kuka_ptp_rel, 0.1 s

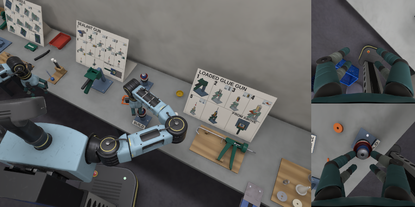R joints 79 67 -85 121 84 -88 -138, 405 -247 122, 0 0 -100, -98 -21 0, 31, tips 18 -24 131, 19 24 131, -19 24 131, -19 -24 131. L joints 123 74 -121 114 -82 87 -32, 421 328 191, 0 0 -100, 34 -94 0, 59, tips 19 37 131, 19 -38 131, -19 -37 131, -19 37 131. Torso joints 654. Base. Camera -160 -485 1180, 50 12 -86, 15 -99 -5

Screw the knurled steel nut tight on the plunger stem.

R: PTP_REL {A1 1.38, A2 0.40, A3 -1.64, A4 0.44, A5 0.24, A6 0.58, A7 -4.84}
R: GRIP(20.2)
L: GRIP(58.4)
